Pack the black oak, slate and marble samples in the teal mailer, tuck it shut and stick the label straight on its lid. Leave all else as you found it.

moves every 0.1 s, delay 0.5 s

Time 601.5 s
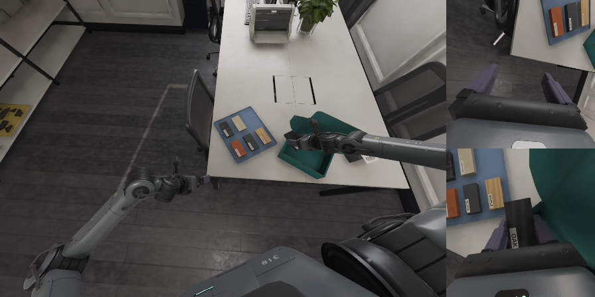C568 R600683337476584548589500545054e646566267 L473671284532589532595469494094e394619216

hold
hold
hold
R500511500
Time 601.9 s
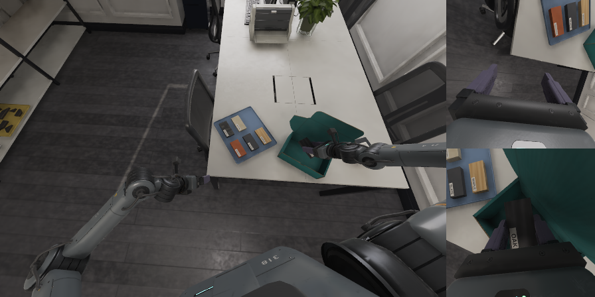C568 R618685328476584548589500545054e643555272 L473671284532589532595469494094e394619216

R500524500
R500532500
R499534500501501500500
R499528501
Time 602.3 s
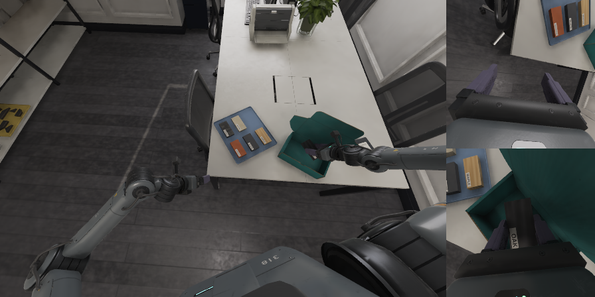C568 R621687327476584548589500545054e644556271 L473671284531589532595469494094e394619216

R500521500500500500500
R501516501
R500515500500500500516
R500509500
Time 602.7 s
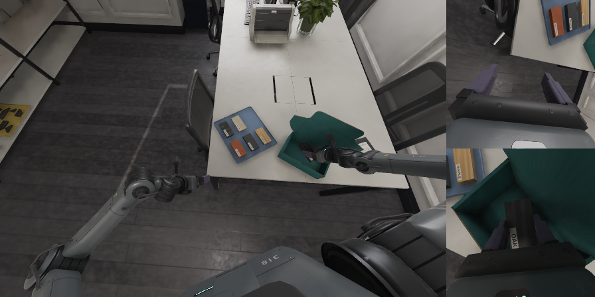C568 R621700327476584549590500545054e648572263 L473671284531589532595469494094e394619216

hold
hold
hold
hold
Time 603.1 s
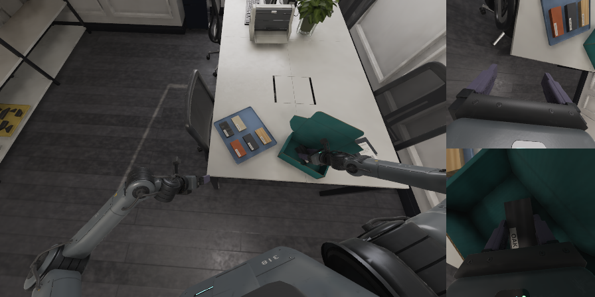C568 R621707327476584549590500545054e648581259 L473671284532589532595469494094e394619216

hold
hold
R500486500
R500472500500500500504
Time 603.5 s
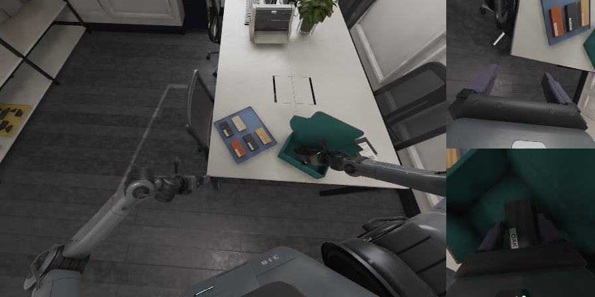C568 R621709327476584549590500545070e648584258 L473671284532589532595469494094e394619216

R500467501
R495470502
R482475504500501500500
R469479506
R459482508
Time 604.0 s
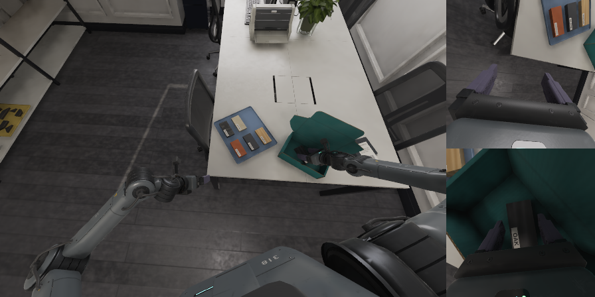C568 R621704327476584549590500544070e648581259 L473671284531589532595469494094e394619216

R455484509499499500500
R452486510499498501500
R451489510499497501500
R450491510499496501500
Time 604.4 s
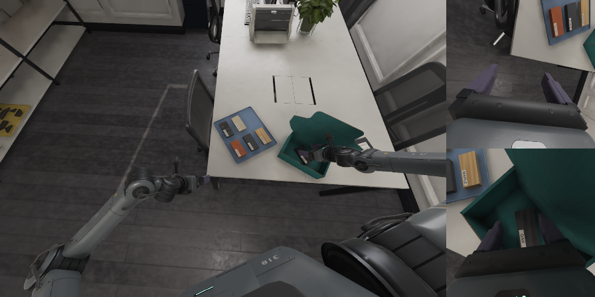C568 R615692328476584549590500544074e646565267 L473671284532589532595469494094e394619216

R450493510499495501500
R451496511500495501500
R450498511500496501500
R450500512
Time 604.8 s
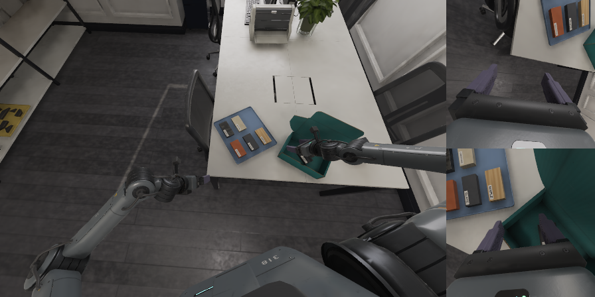C568 R595685332475584548589501545074e646565268 L473671284531589532595469494094e394619216

R451503514
R453508514501502499500
R456511513501503499500
R467516510501504499500
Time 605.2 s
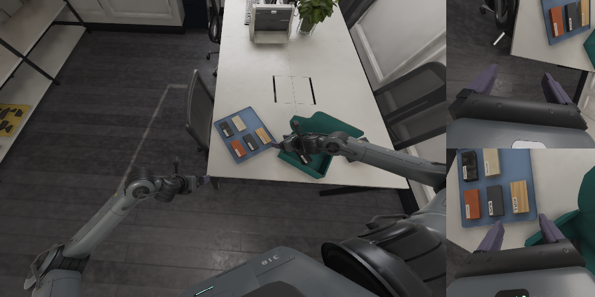C568 R571683338470584545586502552074e644592261 L473671284531589532595469494094e394619216

R481519507501504499500
R493513502
R499504500
hold
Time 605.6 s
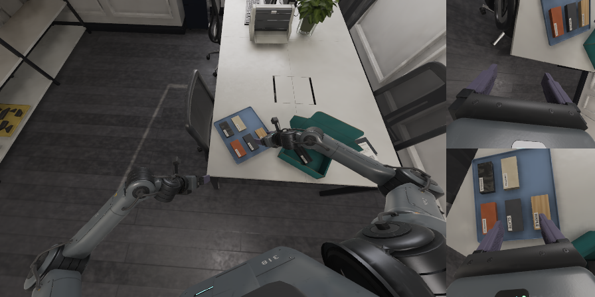C568 R550686344472584547586501550074e630613265 L473671284531589532595469494094e394619216

hold
hold
hold
hold
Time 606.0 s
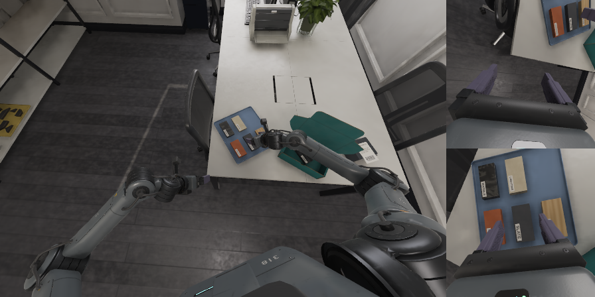C568 R545691346474584548588500547074e624619266 L473671284531589532595469494094e394619216

R501500501
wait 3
R499513499
R499526500
R498530500
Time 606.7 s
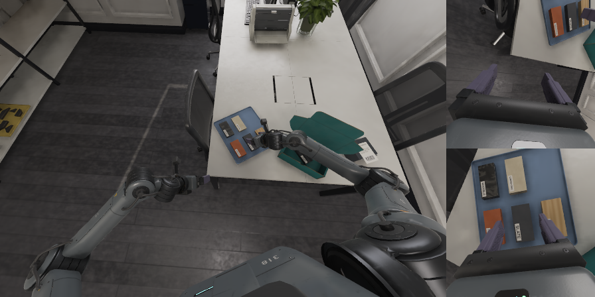C568 R545691346474584548588500547074e625619266 L473671284532589532595469494094e394619216

R498527503
R498524505e487513498
R497520505
R498512503
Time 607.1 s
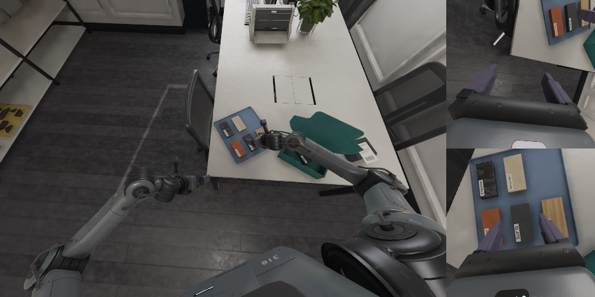C568 R545695346474584548588500547074e624620266 L473671284532589532595469494094e394619216

hold
hold
R500500500500500500460
R500501500500500500460
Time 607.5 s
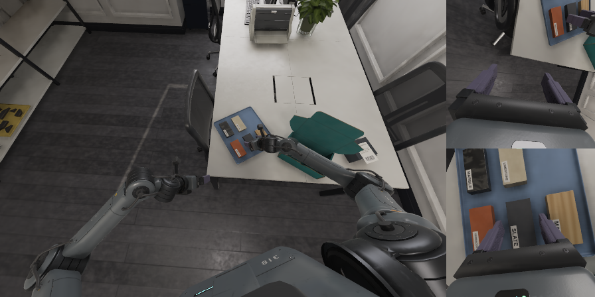C568 R544706347474584548588500547074e619625265 L473671284531589532595469494094e394619216

R499500500500500500460
hold
R500500500500500500460
R500500500500500500490
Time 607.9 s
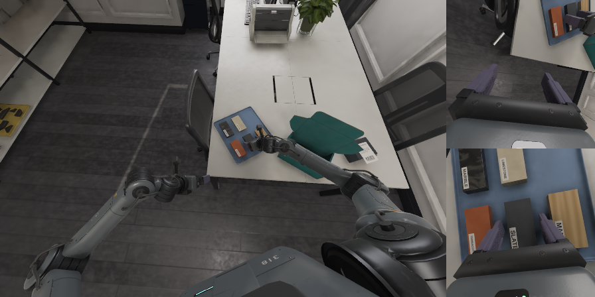C568 R544708348474584548588500547074e617626265 L473671284532589532595469494094e394619216

R500500500500500500490
R500500500500500500490
hold
hold
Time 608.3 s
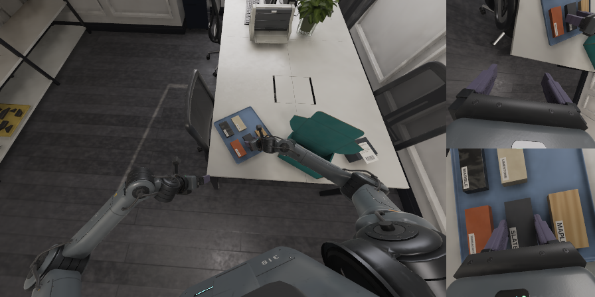C568 R544708348474584548588500547054e617626265 L473671284532589532595469494094e394619216

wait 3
R500488500
R502475499
R512470497500499500500
R523471491500498500500
R534472487500496500500
R541473485500496500500
R545475487500496500500
R547478488500496500500
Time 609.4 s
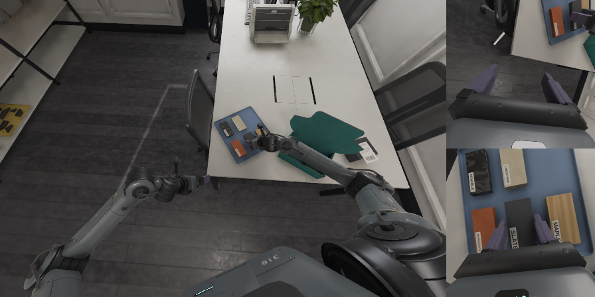C568 R544702347474584548588500547054e619624266 L473671284532589532595469494094e394619216

R549483489
R551487489500499500500
R551492490
R551495491500501500500
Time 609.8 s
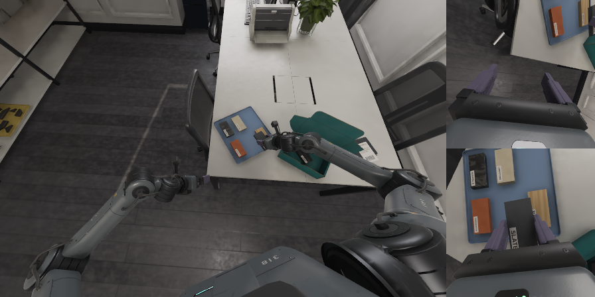C568 R560690341472584547586500552054e634610263 L473671284532589532595469494094e394619216

R552499491500503500500
R553502490500504500500
R553504488500505500500
R551506488500505499500
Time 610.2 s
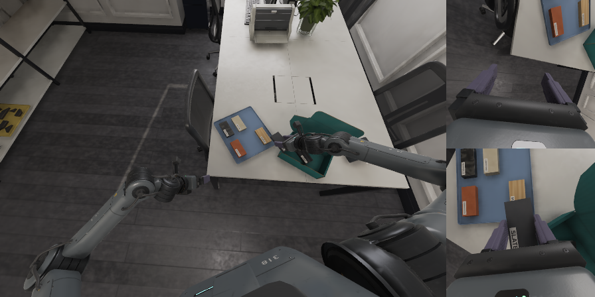C568 R582683336470584546584500554054e646582262 L473671284532589532595469494094e394619216

R541508490501505499500
R529509492501504500500
R514506495500502500500
R505502498
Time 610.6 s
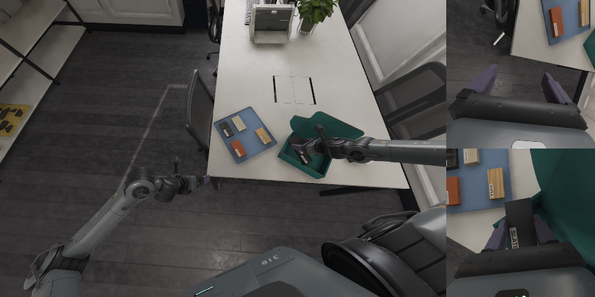C568 R604683331472584547586501551054e644558270 L473671284532589532595469494094e394619216

hold
hold
R500514501
R499529501
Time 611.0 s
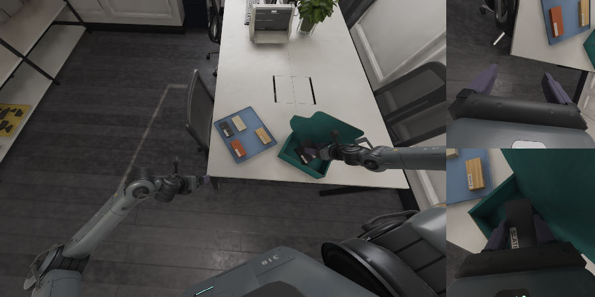C568 R620687327475584549589500545054e644556271 L473671284532589532595469494094e394619216

R499532498
R500527499
R501522501
R500519501500500500516
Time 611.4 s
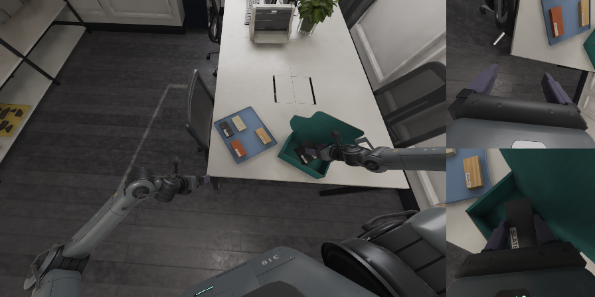C568 R621689327476584549589500545054e645559269 L473671284532589532595469494094e394619216

R500511500
R500503500
hold
hold
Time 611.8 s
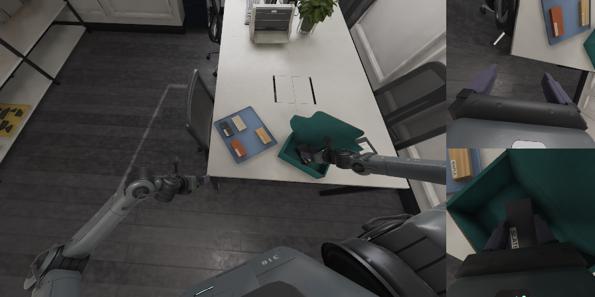C568 R621702327476584549589500545054e648575262 L473671284531589532595469494094e394619216

hold
hold
hold
R500485500
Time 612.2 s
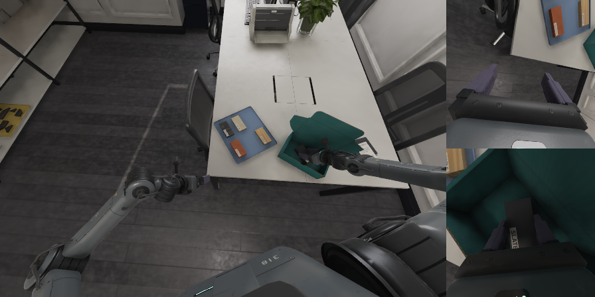C568 R621705327475584549589500545058e648579260 L473671284532589532595469494094e394619216

R499471500500501500504
R495469503500504501500
R487475504499507503500
R475481507499512504500
R466484511499516505500
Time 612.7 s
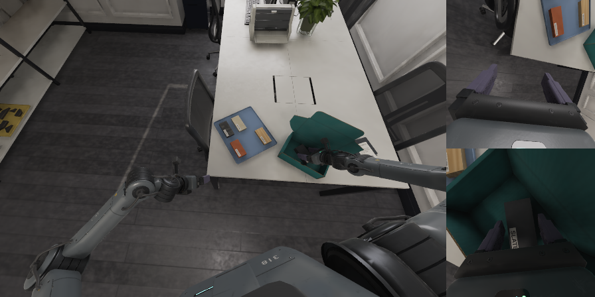C568 R621705327476584549589500545070e648579260 L473671284532589532595469494094e394619216

R459486514499517506500
R455488516499516506500
R453489517499515505500
R451489517499513504500
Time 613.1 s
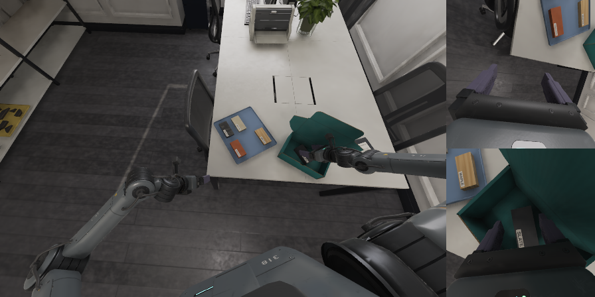C568 R617692328477584550593503537074e646563268 L473671284532589532595469494094e394619216

R451490517499510504500
R451490518499507503500
R451491519
R450492519
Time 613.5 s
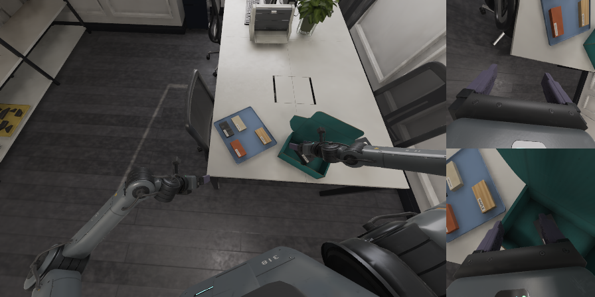C568 R601687334483583553598510516074e647567266 L473671284531589532595469494094e394619216

R449494519499497500500
R449495519499494499500
R449496519500491497500
R449498519500488496500
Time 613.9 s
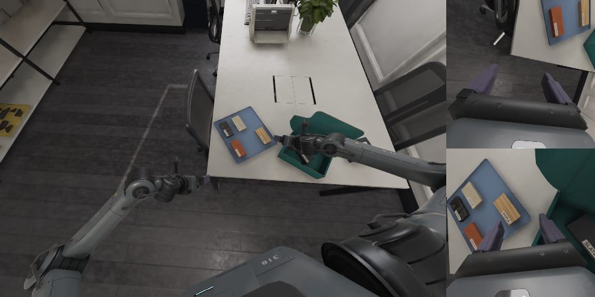C568 R579682342487583555599516500074e644590262 L473671284531589532595469494094e394619216

R449501519500486496500
R450503519501485496500
R450507518501485495500
R451510517501485495500
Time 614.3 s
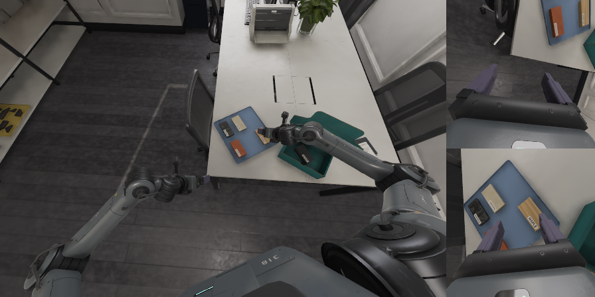C568 R557679350485583553599516503074e631610268 L473671284531589532595469494094e394619216

R451514517502487496500
R455518516503489497500
R465521512502492498500
R478520508502496499500
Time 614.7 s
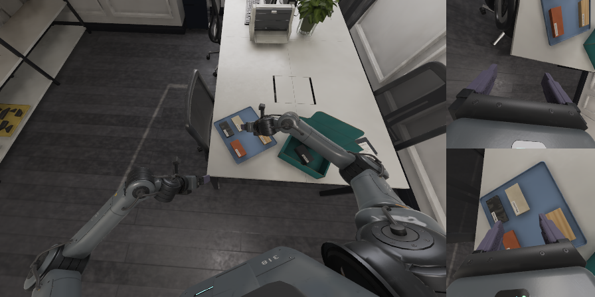C568 R532680360479584550596508526074e608621282 L473671284531589532595469494094e394619216

R490513503
R498505500500499500500
R501501500500500500500
hold
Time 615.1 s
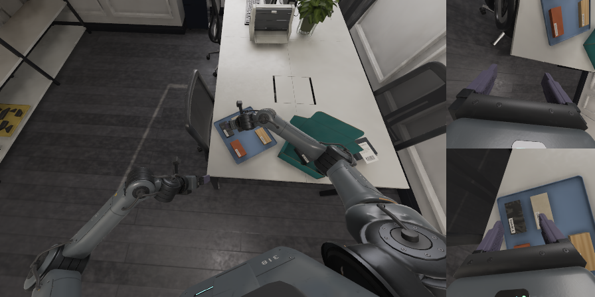C568 R513685366476584548590502543074e594622289 L473671284531589532595469494094e394619216

hold
R501513499e497505496
R501526500
R499530500500499500500
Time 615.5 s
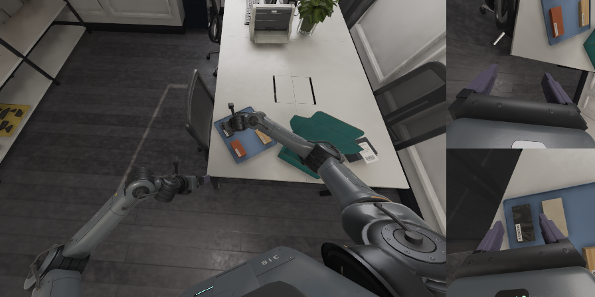C568 R507691368475584548588500547074e588623291 L473671284531589532595469494094e394619216

R498527503
R498524505
R497520505
R498512503
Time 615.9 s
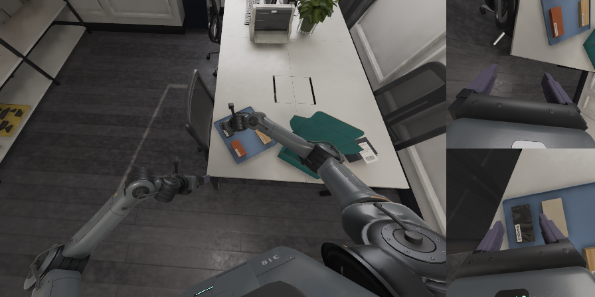C568 R507695369475584548589500546074e587624289 L473671284532589532595469494094e394619216

R500504501
hold
R500499500500500500460
R499500500500500500460
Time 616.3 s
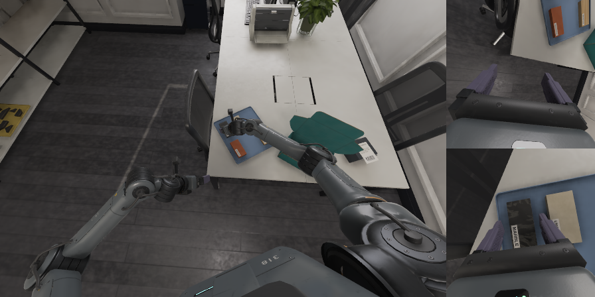C568 R506706370474584548588500547074e581625289 L473671284531589532595469494094e394619216

R499501500500500500460
R500500500500500500460
R501500500500500500460
R500500500500500500490
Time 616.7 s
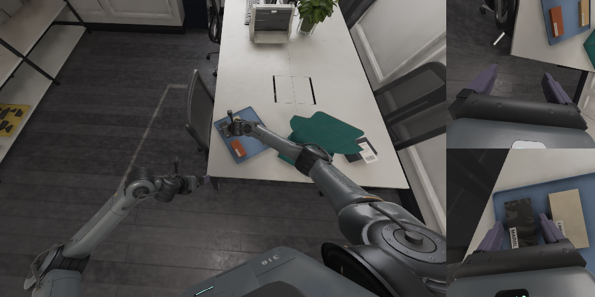C568 R506708371474584548588500547074e580626289 L473671284532589532595469494094e394619216

R500500500500500500490
R500500500500500500490
hold
hold
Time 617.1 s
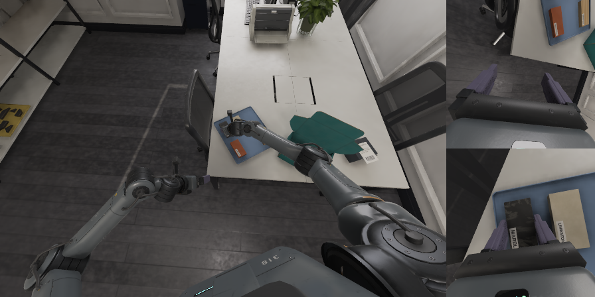C568 R506709371474584548588500547054e580626289 L473671284532589532595469494094e394619216

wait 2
R500487500
R502476500
R514477497
R527484491500501500500
R540487485
R547486482e549494483
R550485482
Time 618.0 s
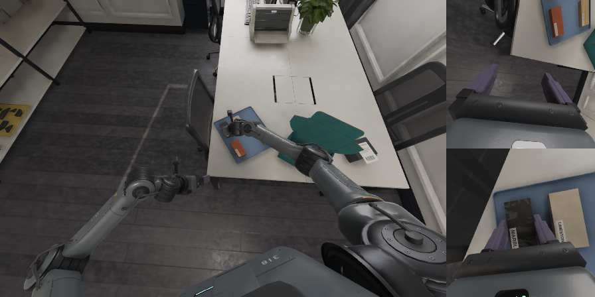C568 R506707370475584548588500547054e581625290 L473671284531589532595469494094e394619216

R550485481
R550485480
R550485480
R550486480
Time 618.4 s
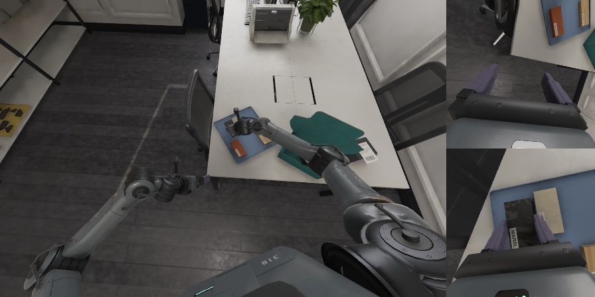C568 R519698365475584548589500546054e601623285 L473671284532589532595469494094e394619216

R550487480
R550488480500499500500
R551489480
R551491481
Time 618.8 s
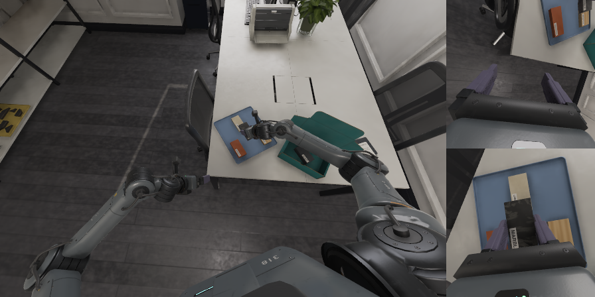C568 R539692358475584548589500546054e617616279 L473671284532589532595469494094e394619216

R551492481
R552494481
R552497481
R552499481
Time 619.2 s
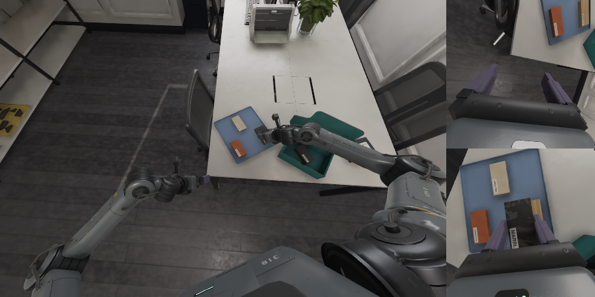C568 R561686348475584548589500547054e635601271 L473671284532589532595469494094e394619216

R552501482500501500500
R553504483
R552506484500502500500
R543508486
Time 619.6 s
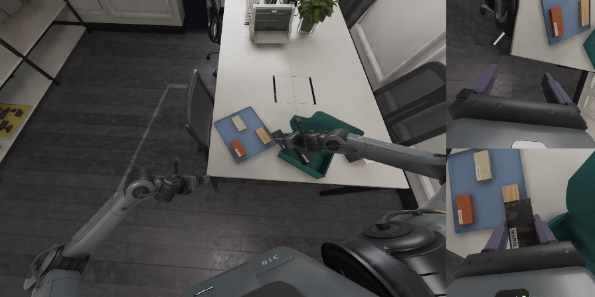C568 R583683340475584548588500547054e646578266 L473671284532589532595469494094e394619216

R531508490
R516505495
R506501499
hold
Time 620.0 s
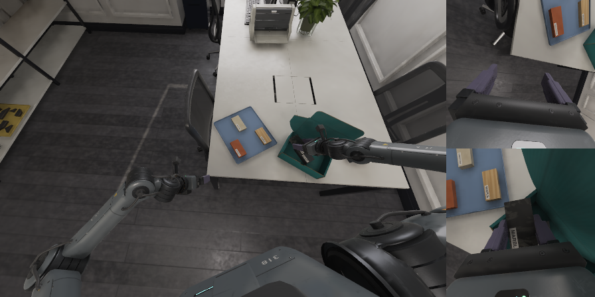C568 R606684331475584548589500546054e647560266 L473671284532589532595469494094e394619216

hold
R500512500500501500500
R499523500
R499524500
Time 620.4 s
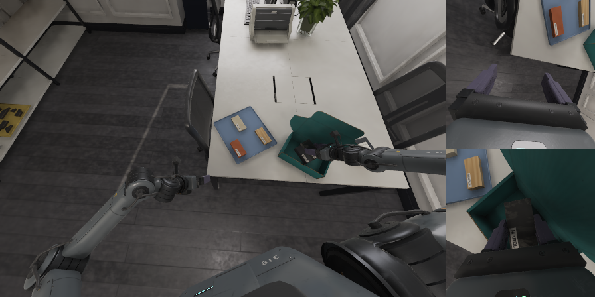C568 R620687327475584549589500545054e647558266 L473671284532589532595469494094e394619216

R500520501
R501518501
R500516500500500500516
R500509500
